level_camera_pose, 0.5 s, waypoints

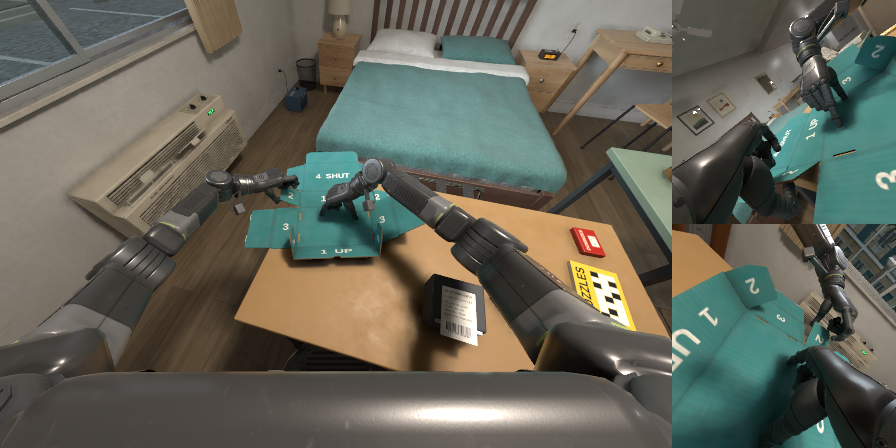R 7 598 454, -1 100 1, -99 -1 13, 72, tips 14 -13 123, 15 104 124, 6 43 74, -10 40 66, -22 39 60. L -157 574 533, 48 84 24, -76 54 -37, 28, tips 17 -17 107, 16 -77 108, 7 -43 74, -10 -40 66, -22 -39 59. Base. Head 0 54. Camera 1410, 0 82 57, 100 0 0
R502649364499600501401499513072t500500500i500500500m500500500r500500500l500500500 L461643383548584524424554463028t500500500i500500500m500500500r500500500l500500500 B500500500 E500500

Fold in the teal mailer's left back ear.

R503653363500600500401500513057t497522504i500487503 L476634386546586523423552462027t499500500
